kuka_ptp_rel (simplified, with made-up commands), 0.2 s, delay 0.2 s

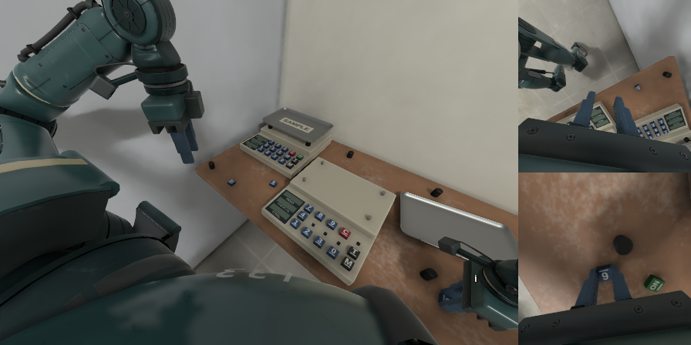R joints 77 62 -96 113 -103 76 -28, 399 -272 16, 0 0 -100, 99 -15 0, 22. L joints 102 84 -66 134 119 -114 3, 259 320 279, -1 -1 -100, 80 60 -2, 32. Torso joints 384. Base. Camera 98 45 495, 60 39 -70, 55 -84 0

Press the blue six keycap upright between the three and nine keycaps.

R: PTP_REL {A1 1.15, A2 -0.38, A3 0.61, A4 2.95, A5 0.58, A6 1.90, A7 -0.93}
R: GRIP(9.8)
